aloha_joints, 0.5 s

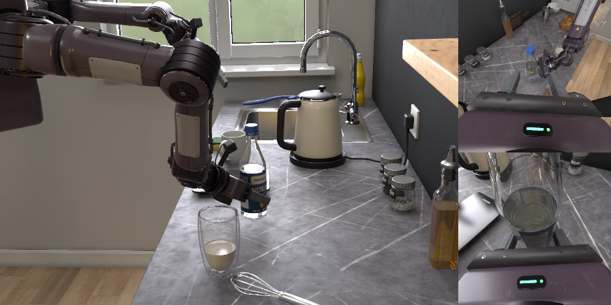R joints 79 50 -137 100 22 -49 -75, 575 -264 62, 84 -6 -53, -7 -100 1, 65. L joints 95 20 -100 70 -35 45 -120, 581 -99 322, -14 -82 -55, -98 20 -5, 60. Torso joints 894. Camera -281 -1250 621, 59 74 -32, 78 -63 -4
[1.663, 0.357, -1.752, 1.217, -0.604, 0.787, -2.098, 0.55, 1.386, 0.879, -2.391, 1.741, 0.382, -0.856, -1.316, 0.59, 0.894]

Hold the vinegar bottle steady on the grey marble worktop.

[1.634, 0.211, -1.765, 1.108, -0.610, 0.747, -2.043, 0.55, 1.287, 0.880, -2.301, 1.733, 0.455, -0.752, -1.495, 0.50, 0.892]
